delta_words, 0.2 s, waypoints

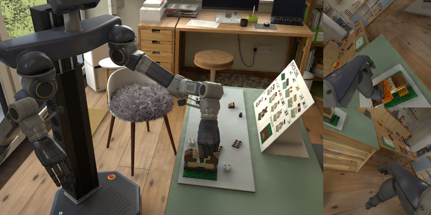R -333 707 761, 0 100 0, 76 0 -64, 96, tips 15 -12 123, 21 106 124, 4 106 125, -13 107 122, -28 104 102. L 144 731 875, 0 100 1, 14 -1 99, 34, tips 15 -13 109, 15 -80 110, 6 -44 73, -10 -40 64, -21 -38 57. Base. Camera 1601, 0 51 86, 100 0 0

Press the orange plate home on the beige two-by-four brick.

R up 1 away 1 L right 1 down 9 away 2 tipaway 0 close 1t499500501i500500500m500500501r500500500l501501501 B500500500
